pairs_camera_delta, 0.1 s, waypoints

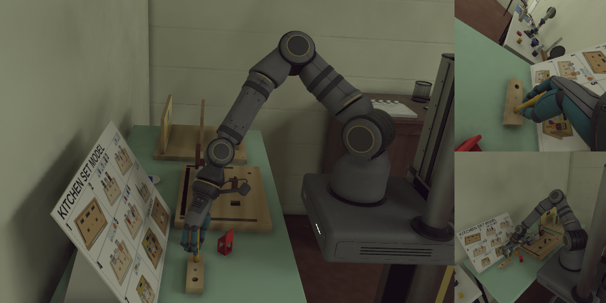R -69 213 945, -6 93 35, -47 28 -84, 4, tips 13 29 104, 18 48 105, 3 44 104. Base. Camera 621, 6 -91 -41

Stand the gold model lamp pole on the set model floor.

position x=+3 y=-27 z=-8 grip=-4 thumb thumb_x=+1 thumb_y=+6 thumb_z=-2 index index_x=+0 index_y=-7 index_z=-3 middle middle_x=+0 middle_y=-1 middle_z=-1 | base forward=+0 left=+1 turn_left=+0.0
